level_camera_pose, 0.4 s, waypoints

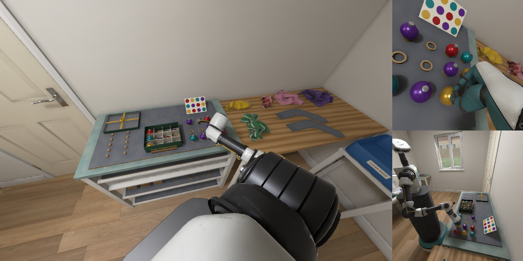R 109 647 556, 0 100 0, 14 0 99, 0, tips 15 36 124, 16 58 125, 6 44 72, -10 41 64, -21 39 58. Base. Head -42 49. Camera 717, 0 75 66, 100 0 0
R527662389500600500514500599000t500500500i500500500m500500500r500500500l500500500 B500500500 E500500

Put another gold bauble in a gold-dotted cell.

R527656389500600500514500599001t501511496i502487495m500500496r500500497l501501497
